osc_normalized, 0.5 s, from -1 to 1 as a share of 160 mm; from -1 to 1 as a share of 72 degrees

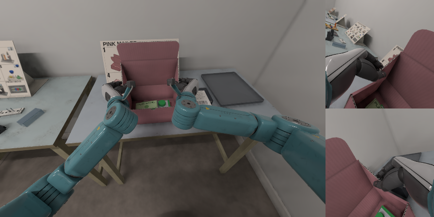R 621 -121 187, 88 35 -32, 38 -92 6, 1, tips 15 37 124, 21 54 127, 4 51 126. L 620 110 188, 89 -34 -32, -37 -93 -6, 1, tips 16 -39 124, 21 -56 126, 4 -54 125. Base. Head -6 46. Camera 177 -8 491, 69 -7 -72, -10 -99 0

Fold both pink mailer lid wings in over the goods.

[-0.116, -0.050, -0.252, -0.019, -0.109, 0.082, 1.00, 0.000, 0.000, 0.000, 0.000, 0.000, 0.000, 0.000, 0.000, 0.000, -0.115, 0.046, -0.253, 0.018, -0.106, -0.081, 1.00, 0.000, 0.000, 0.000, 0.000, 0.000, 0.000, 0.000, 0.000, 0.000, 0.000, 0.000, 0.000, 0.000, 0.000]
